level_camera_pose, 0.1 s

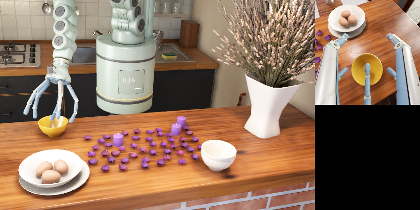R -360 610 1171, -8 83 -55, -48 45 75, 108, tips 0 -100 191, 95 -31 192, 44 60 191, -4 5 191, -70 -23 191. Camera 690, 3 41 91, 100 -7 0
R410652543492583445452545575108t500500500i500500500m500500500r500500500l500500500

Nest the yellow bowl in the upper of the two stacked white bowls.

R410655543492583444452545575108m500501500
